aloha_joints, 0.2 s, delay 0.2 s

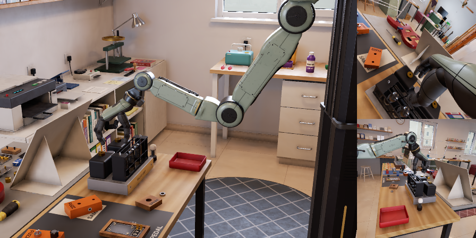R joints 10 24 88 9 -77 -14, 724 -67 187, 0 -1 -100, 100 8 0, 66, tips 19 14 149, 31 98 150, 8 99 150, -13 48 79. Torso joints 759. Base. Camera 383 1571 839, 5 -94 -32, -100 -6 0
[0.178, 0.427, 1.542, 0.152, -1.344, -0.244, 0.57, 0.019, 0.014, 0.149, 0.031, 0.098, 0.150, 0.008, 0.099, 0.150, -0.013, 0.048, 0.079, 0.759, 0.000, 0.000, 0.000]

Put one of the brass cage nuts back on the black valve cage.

[0.178, 0.553, 1.326, 0.296, -1.301, -0.482, 0.57, 0.019, 0.014, 0.149, 0.031, 0.098, 0.150, 0.008, 0.099, 0.150, -0.013, 0.049, 0.079, 0.759, 0.000, 0.000, 0.000]
